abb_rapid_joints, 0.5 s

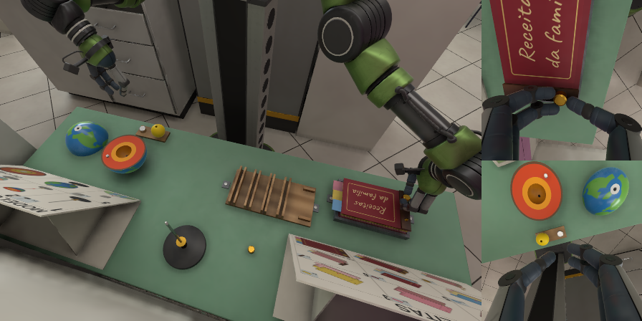R joints -2 -16 124 41 -103 103, 354 -141 193, 0 0 -100, 0 -100 0, 17, tips 0 -18 145, 12 16 146, -12 16 146. L joints 65 25 51 -30 -97 -55, 246 681 46, 7 0 -100, -99 -14 -7, 11, tips 0 15 128, 12 -17 131, -12 -10 129. Torso joints 835. Base. Camera 684 419 653, -49 -26 -83, -45 89 -1
T_ROB_R: MoveAbsJ [-1.6,-15.5,123.6,41.3,-102.8,103.1], vmax, fine, tool0;
T_ROB_R: g_MoveTo 17.3;
T_ROB_R: Set_thumb [0.0,-18.0,145.0];
T_ROB_R: Set_index [11.5,16.4,146.4];
T_ROB_R: Set_middle [-11.5,16.4,146.5];
T_ROB_L: MoveAbsJ [64.8,25.1,50.9,-29.6,-97.0,-55.0], vmax, fine, tool0;
T_ROB_L: g_MoveTo 10.9;
T_ROB_L: Set_thumb [0.0,14.7,128.2];
T_ROB_L: Set_index [11.5,-17.1,130.8];
T_ROB_L: Set_middle [-11.5,-9.6,128.8];
Set_torso [835.3];
Set_base [0.0,0.0,0.0];

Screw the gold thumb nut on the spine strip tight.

T_ROB_R: MoveAbsJ [-1.7,-15.5,123.6,41.2,-102.8,103.2], vmax, fine, tool0;
T_ROB_R: g_MoveTo 17.4;
T_ROB_R: Set_index [11.5,16.6,146.3];
T_ROB_R: Set_middle [-11.5,16.6,146.8];
T_ROB_L: MoveAbsJ [64.8,25.0,51.2,-29.6,-97.1,-55.0], vmax, fine, tool0;
T_ROB_L: g_MoveTo 25.5;
T_ROB_L: Set_thumb [0.0,23.3,130.1];
T_ROB_L: Set_index [11.5,-20.1,130.8];
T_ROB_L: Set_middle [-11.5,-18.6,130.5];
